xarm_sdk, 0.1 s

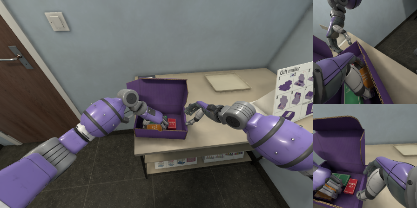R 514 -107 908, -1 58 -82, 100 -4 -4, 56, tips 16 11 124, 21 82 125, 4 82 125, -12 83 122. L 478 45 838, 1 0 -100, -3 100 0, 71, tips 16 -4 124, 21 -90 125, 4 -90 124, -12 -89 121. Base. Camera 149 7 1358, 70 6 -72, 9 -100 0
right.set_servo_cartesian([514.2, -106.8, 907.8, -177.2, -35.1, 85.9])
right.set_gripper_position(498)
right.move_thumb(15.9, 10.7, 124.0)
right.move_index(21.2, 82.1, 124.9)
right.move_middle(3.7, 81.8, 125.1)
right.move_ring(-12.4, 82.9, 121.9)
left.set_servo_cartesian([478.5, 45.0, 837.9, 179.9, 0.5, -178.0])
left.set_gripper_position(627)
left.move_thumb(15.5, -3.8, 124.3)
left.move_index(21.4, -89.5, 125.3)
left.move_middle(3.9, -89.8, 124.0)
left.move_ring(-12.2, -89.4, 121.2)
base.move(0.0, 0.0, 0.0)

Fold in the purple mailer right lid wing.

right.set_servo_cartesian([513.3, -106.6, 896.8, -177.0, -35.0, 85.9])
right.set_gripper_position(494)
right.move_thumb(14.8, 11.7, 123.7)
right.move_index(21.3, 82.2, 124.7)
right.move_middle(3.7, 82.0, 125.1)
right.move_ring(-12.9, 82.6, 121.1)
left.set_servo_cartesian([477.5, 45.7, 834.4, 179.8, 0.3, -178.1])
left.set_gripper_position(493)
left.move_thumb(14.9, -25.8, 123.3)
left.move_index(21.4, -78.6, 125.4)
left.move_middle(4.3, -83.8, 123.8)
left.move_ring(-11.4, -85.5, 121.2)
base.move(0.0, -0.2, 0.0)
